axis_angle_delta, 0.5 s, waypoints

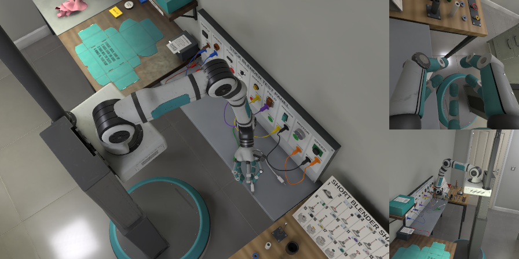R 382 -310 124, -50 -57 -65, -59 78 -23, 44, tips 0 -30 146, 29 -9 146, 18 24 147, -18 24 147, -28 -9 147. Base. Camera -69 -649 1692, 25 38 -89, 75 -66 -7

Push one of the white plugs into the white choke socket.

position: 2.8 -0.6 -6.2; rotation: 0.72 -0.69 0.06 4.5; gripper: 4.4; thumb: 0.0 0.0 0.0; index: 0.0 0.0 0.0; middle: 0.0 0.0 0.0; ring: 0.0 0.0 0.0; little: -0.1 0.0 0.0
base: 0.0 0.0 0.0
